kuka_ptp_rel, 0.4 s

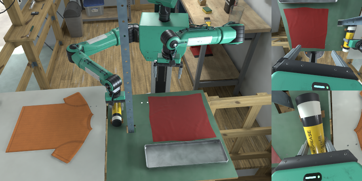R joints 93 48 -93 101 92 -89 42, 595 -250 952, -1 -1 -100, 19 -98 1, 54. L joints 122 18 -97 82 120 -98 64, 577 33 1213, 0 0 -100, 0 -100 0, 110. Torso joints 597. Base. Camera 1506 6 1984, -72 -11 -69, -12 99 -3

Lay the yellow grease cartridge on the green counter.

R: PTP_REL {A1 1.41, A2 1.82, A3 0.92, A4 3.85, A5 0.77, A6 -1.50, A7 2.54}
R: GRIP(43.6)
L: PTP_REL {A1 0.46, A2 2.97, A3 -1.15, A4 4.48, A5 0.22, A6 1.63, A7 8.79}
L: GRIP(70.0)
